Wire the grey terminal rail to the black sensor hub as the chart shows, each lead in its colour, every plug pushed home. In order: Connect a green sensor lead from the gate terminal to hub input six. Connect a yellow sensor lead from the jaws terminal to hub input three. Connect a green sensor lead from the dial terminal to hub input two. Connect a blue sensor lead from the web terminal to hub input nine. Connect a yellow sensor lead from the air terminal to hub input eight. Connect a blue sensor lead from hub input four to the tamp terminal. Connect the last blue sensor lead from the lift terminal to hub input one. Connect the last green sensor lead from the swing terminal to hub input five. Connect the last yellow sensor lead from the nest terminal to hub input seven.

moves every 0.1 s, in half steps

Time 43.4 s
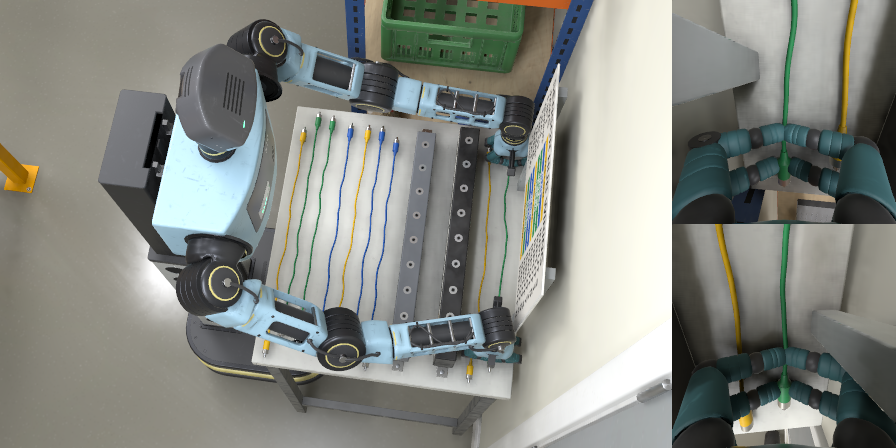C570 R562960340508600498598491484000t519496607i519506608m481511608r481490607e482893334 L580959452509600499402509515000t518506607i519495608m481489608r481511607e501895466

R500470503500500493500 L496474501500500493500
R497468502500500493500 L494472502498500494500
R492472503499500496500 L491474501498500494500
R493480500499500496500t500513488i500480479m500480481r500519482 L493480500499500496500
hold
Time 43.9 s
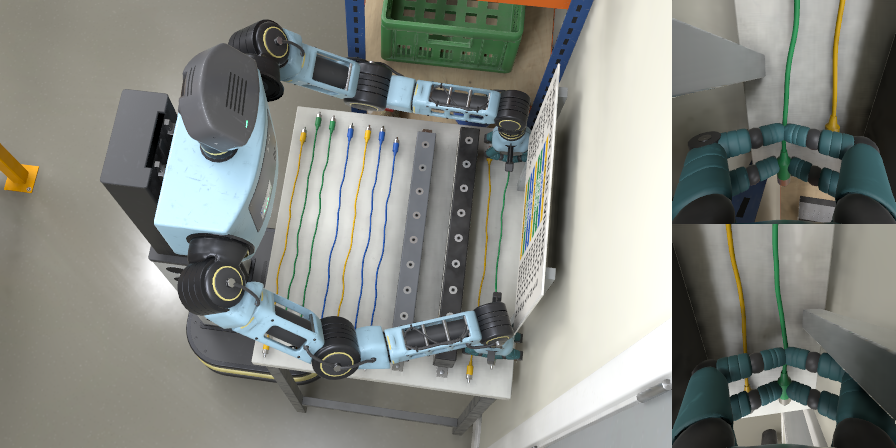C570 R562954340513599498598487484000t519496607i519506608m481510607r481491607e479896331 L580954452514599498402514515000t518506607i519495608m481489608r481511607e497899470

hold
hold
hold
hold
hold
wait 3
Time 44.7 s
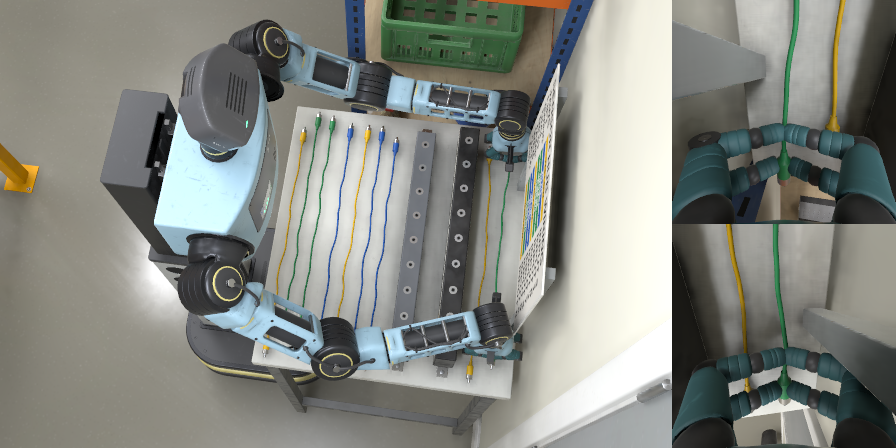C570 R562954340513599498598486484000t519496607i519506608m481510607r481490607e478896330 L580954452513599498402514515000t518506607i519495608m481489608r481511607e497899470

hold
hold
hold
hold
hold
hold
hold
hold
hold
hold
hold
hold
hold
hold
hold
Rr500519481
Rt500514487
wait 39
R497506500501500504500
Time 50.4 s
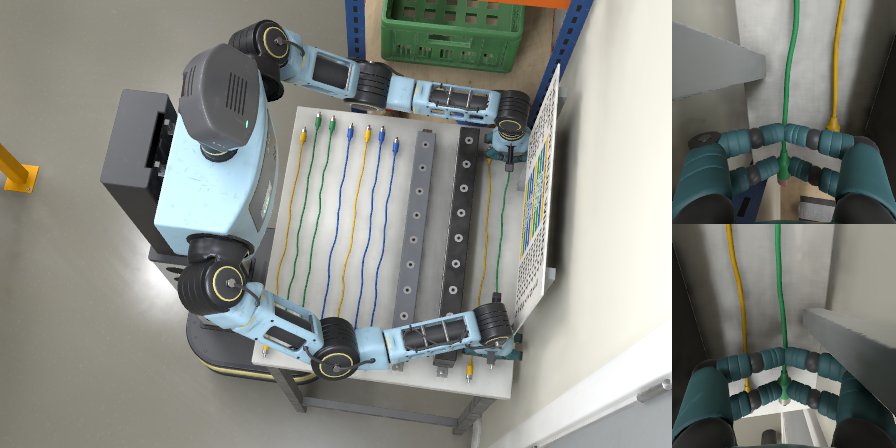C570 R562954340513599498598486484000t519496608i519506608m481510607r481491607e478896330 L580954452513599498402514515000t518506607i519495608m481489608r481511607e497899470

R496514498501500509500
R494520499501500512500
R494520499500500510500
Rt500508492i500486486m500486488r500514488
R497500500500500500500t500496498i500500496m500498497r500502497
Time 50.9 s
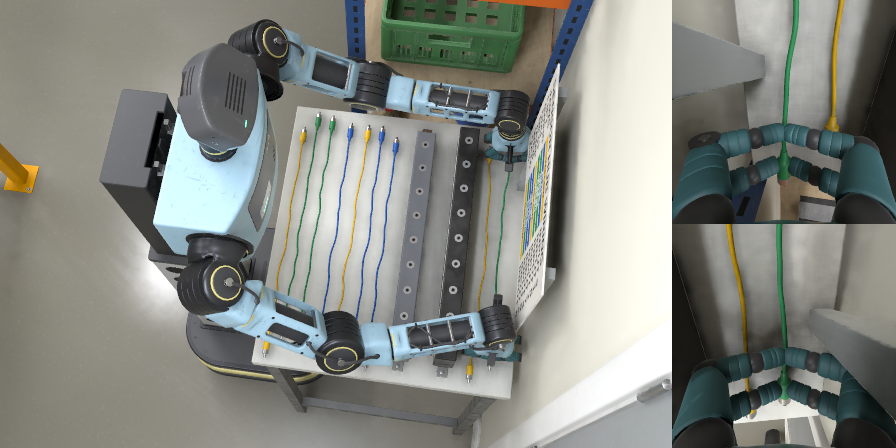C570 R561957340508600499598492484000t519496608i519506608m481510607r481490607e481894333 L580954452514599498402514515000t518506607i519495608m481489608r481511607e497899470

Rt500487501i500511500m500507501r500492501
R497498500t500486502i500513501m500509502r500490502
Rt500488502m500509502
Rt500495501i500506502m500505502r500495502
R498500501t500500501i500501501m500501501r500499501
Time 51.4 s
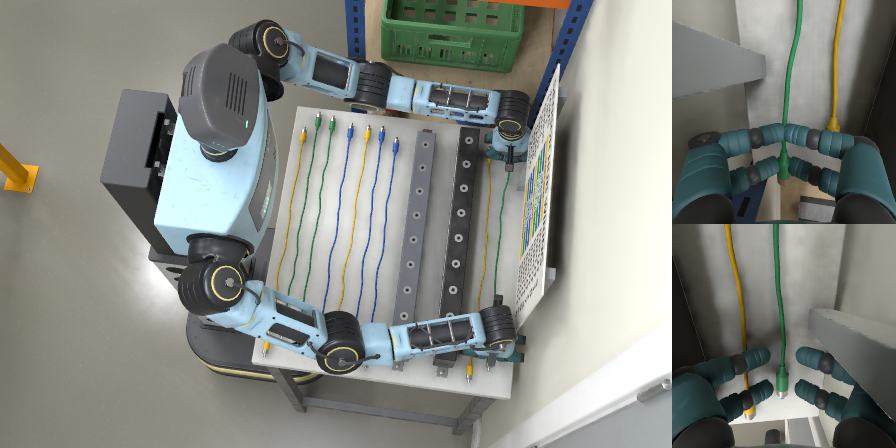C570 R562957340508600499598492484022t519480609i519518609m481518609r481481609e481894333 L580954452513599498402514515000t518506607i519495608m481489608r481511607e497899470

R498506501t500502500
R500512500500500497500t500501500
R500516500
R500516500 Lt500488489i500519480
R497514500499500498500
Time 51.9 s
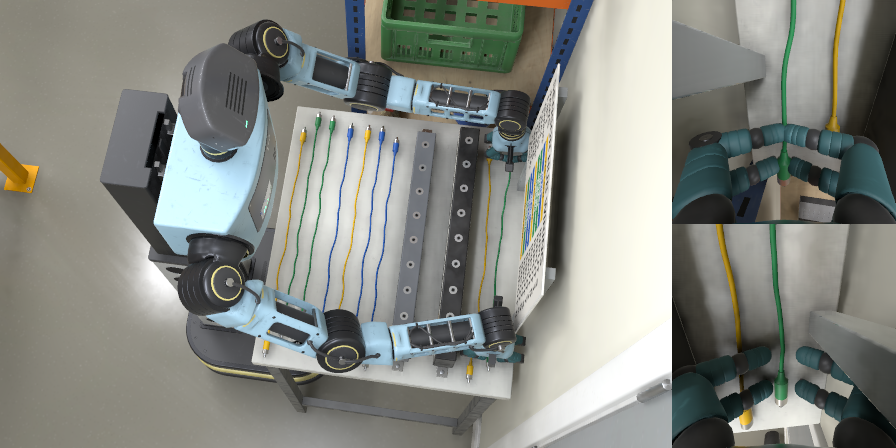C570 R562959340509600499598491484020t519482609i519518609m481518609r481482609e481894334 L580954452513599498402514515000t518505607i519495607m481489608r481511607e497899470

R499514498
R499514498
Rt500504502i500495500m500495500r500504502
Rt500503502r500503502
Rt500503502i500495500m500495500r500503502
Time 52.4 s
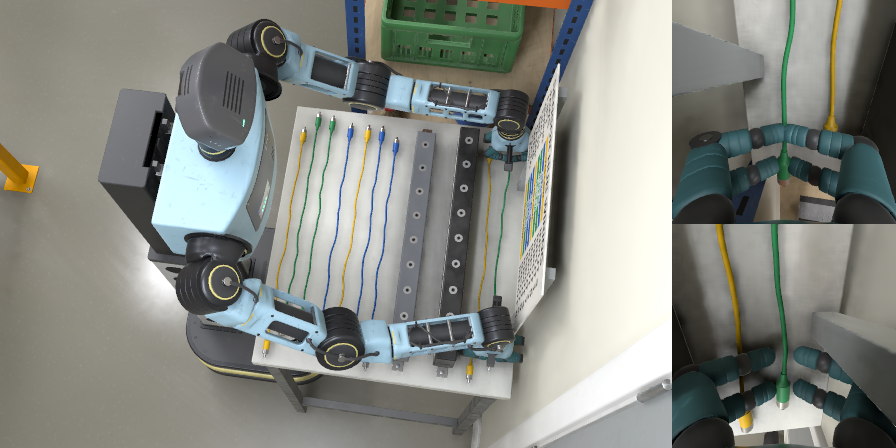C570 R562960340509600498598490484013t519486607i519515609m481515609r481486607e481894334 L580954452514599498402514515000t519505607i519495607m481489608r481511607e497899469

Rt500503502i500495500m500495500r500503502
Rt500503502i500495500m500501500r500498502
Rt500503502i500495500m500501500
Rt500504502i500495500
Rt500504501i500495500
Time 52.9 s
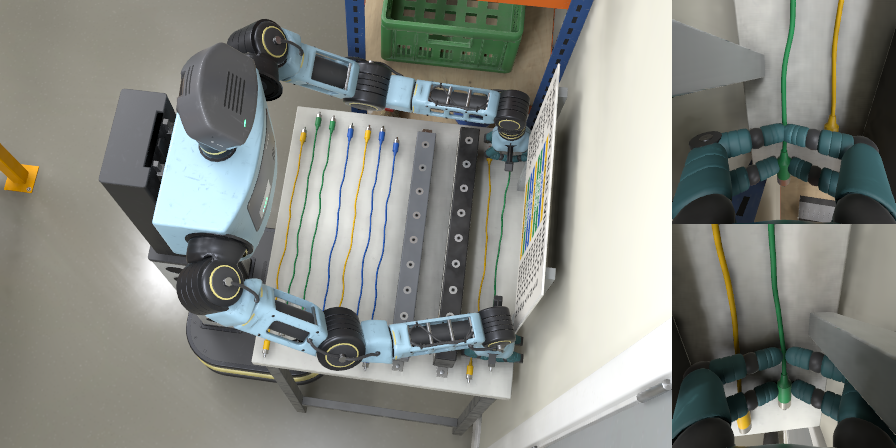C570 R562960340510600498598490484001t519492608i519509609m481514609r481487607e481894334 L580954452514599498402514515000t519505607i519495607m481489608r481511607e497899469

Rt500504501
Rt500502499i500495497m500495497r500503499
Rt500507494i500486489m500485489r500513492
Rt500512489i500480480m500479481r500520484
Rt500513488i500479478m500479480r500520482
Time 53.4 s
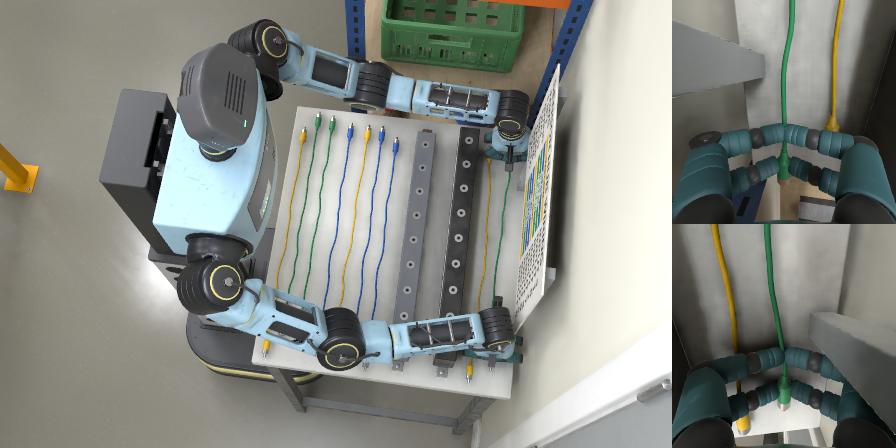C570 R562960340510600499598490484000t519494607i519506607m481512607r481489606e481894334 L580954452513599498402514515000t519505606i519495607m481489608r481511607e497899469

R494500499499500498500i500481481
R494490499499500496500r500519484
R494480499
R494470502500500493500t500512490
R494470502
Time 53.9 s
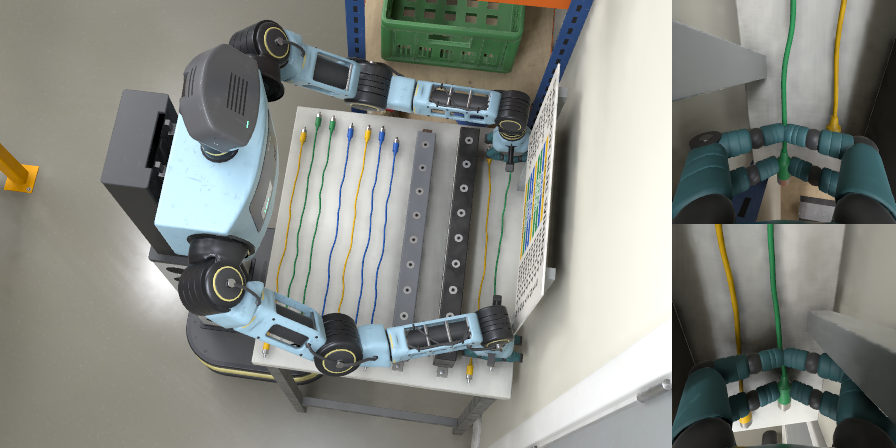C570 R562958340513599498598487484000t519495606i519505606m481512607r481490606e479896332 L580954452513599498402514515000t519505606i519495607m481489608r481511607e497899470

R494476502499500496500
R497484500
hold
R497498500
hold
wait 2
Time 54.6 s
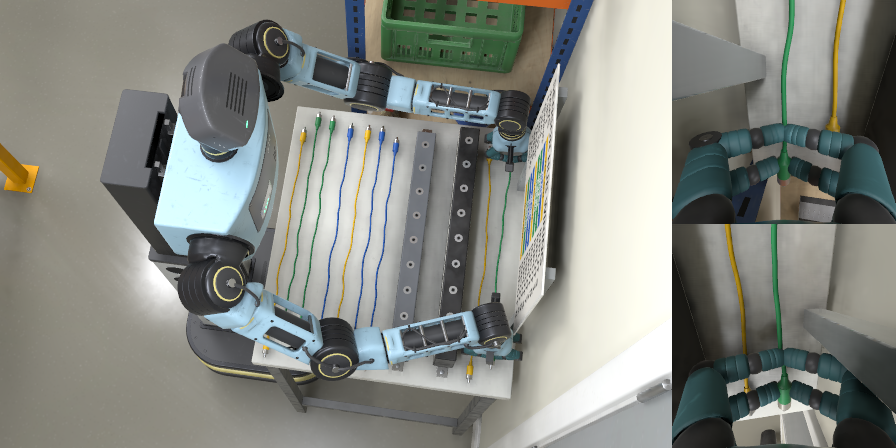C570 R562955340514599498598485484000t519495606i519505606m481512607r481490606e478897330 L580954452513599498402514515000t519505606i519495607m481489608r481511607e497899470

hold
hold
hold
hold
hold
hold
hold
hold
hold
hold
hold
hold
hold
hold
hold
hold
Rr500519483
hold
hold
hold
hold
hold
hold
hold
hold
hold
hold
Ri500481481
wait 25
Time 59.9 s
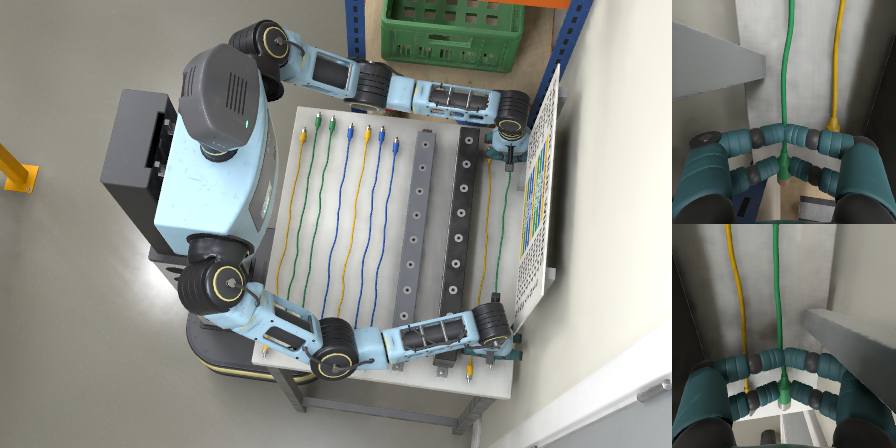C570 R562955340514599498598485484000t519495606i519505607m481511607r481489606e478897330 L580954452513599498402514515000t519505606i519495607m481489608r481511607e497899470

hold
hold
hold
hold
hold
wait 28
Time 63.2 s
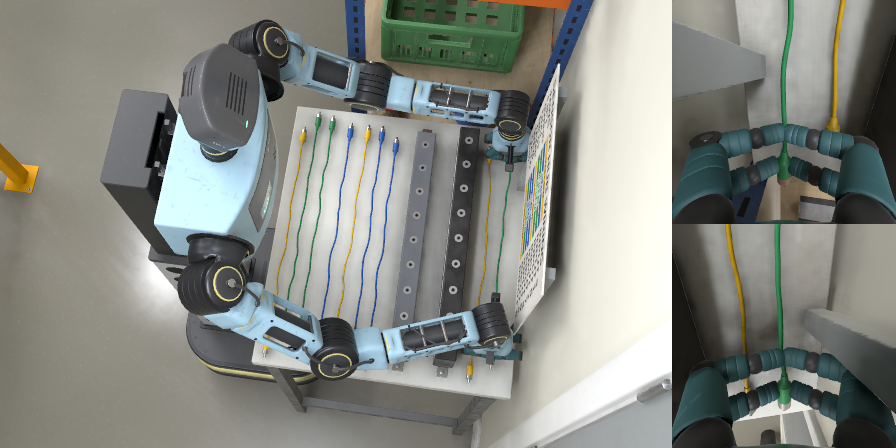C570 R562955340514599498598485484000t519495606i519505607m481511607r481489606e478897330 L580954452513599498402514515000t519505606i519495607m481489608r481511607e497899470

hold
hold
hold
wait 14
R499494498501500494500 L497496500499496496500
R498490497500502490500 L498496497499492491500
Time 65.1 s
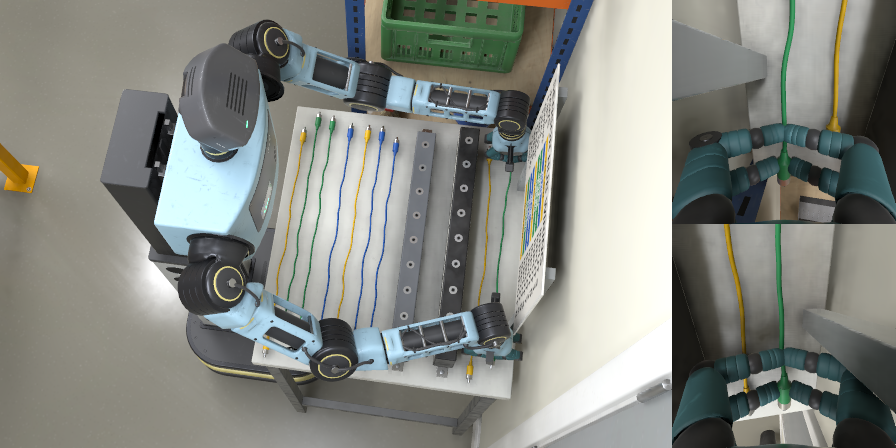C570 R562954340516599498597484484000t519495606i519505607m481511607r481489607e477897330 L580954452515599498402515514000t519505606i519495607m481489608r481511607e497900470

R496484495501502484500 L498494494498486484500
R498478494500502480500 L499492491499480478500
R501476492500500473500 L499490488500478470500
R501474492499500468500 L499488488501478464500
R500472490499500464500 L500484490501482460500
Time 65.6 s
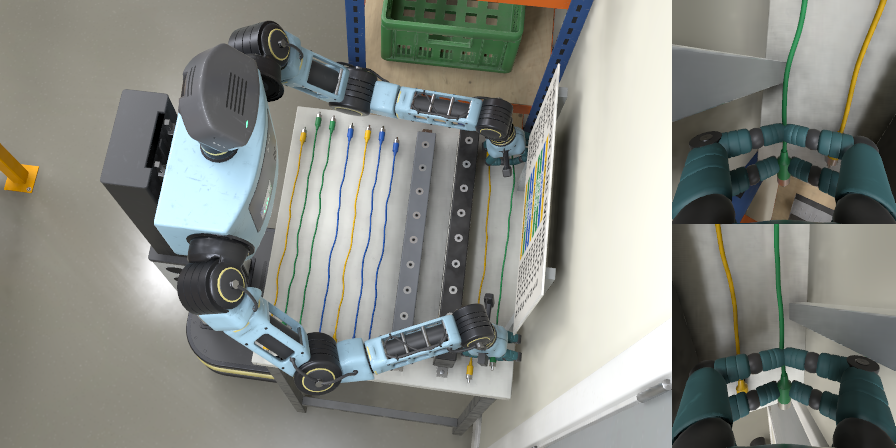C570 R563949338535594497592465483000t519495606i519505607m481511607r481489607e470902324 L581952450535594502406535499000t519505606i519495607m481489608r481511607e489907471

R500472490496502461500 L501480492502486459500
R500476493495502459500 L500476493503492456500
R500480493492500459500 L500472493504496455500
R500482493491500457500 L500470493504502455500
R500482493491500457500 L499468496504506455500
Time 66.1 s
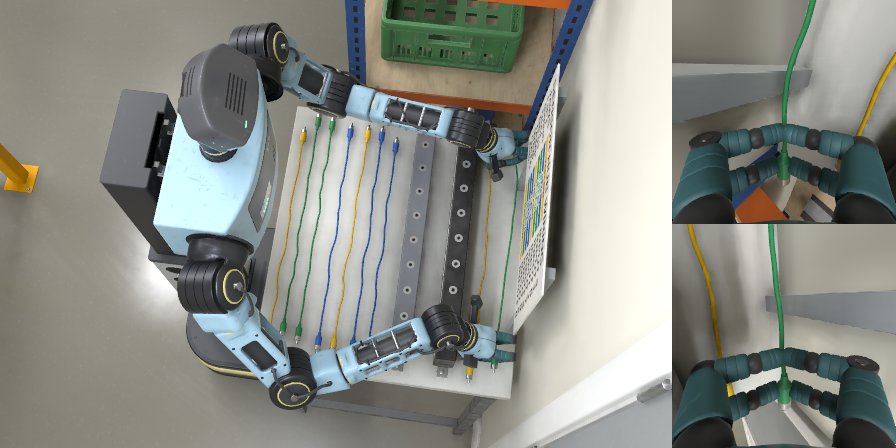C570 R564944336563578492576437485000t519495606i519505607m481511607r481489607e458907319 L582946448564576505424565496000t519505606i519495607m481489608r481511607e477914474

R498478494492502459500 L498462497504508455500
R495474496492502461500 L495456496503510456500
R490466497492502466500 L490450497501510460500
R488456497494502472500e466506488 L483446497501508467500
R482444499497502482500e477498482 L476438498499504478500
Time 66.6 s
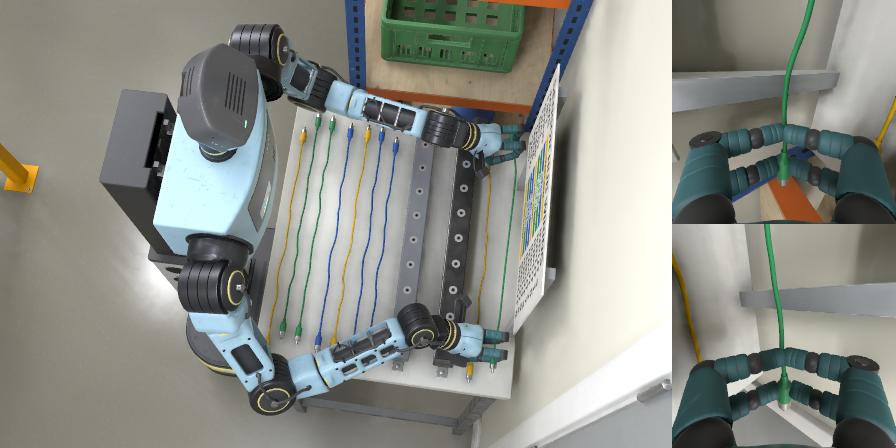C570 R563936335580558487557419488000t519495606i519505607m481511607r481489607e447911316 L581934448584554501446584501000t519505606i519495607m481489608r481511607e467918480

R476432500 L470432497
R465420503504500505500m500480481 L462426498498500504500
R455414506509498516500 L450424499495500516500
R439414515518494524500 L434424501490504524500
R426418521524490530500 L424428504486506532500
